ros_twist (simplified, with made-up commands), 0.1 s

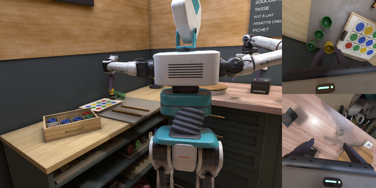R 338 -384 213, 0 0 -100, 0 100 0, 128. L 474 640 119, -2 17 -98, -99 -14 0, 46. Base. Camera -1007 -13 457, 94 24 -25, 24 -97 -5

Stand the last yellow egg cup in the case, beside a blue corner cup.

right_twist: {linear: {x: 0.000, y: 0.000, z: 0.000}, angular: {x: 0.00, y: 0.00, z: 0.00}}
right_gripper: {position: 0.128}
left_twist: {linear: {x: -0.133, y: 0.022, z: 0.112}, angular: {x: 0.00, y: -0.01, z: 0.29}}
left_gripper: {position: 0.036}
cmd_vel: {linear: {x: 0.000, y: 0.000}, angular: {z: 0.00}}
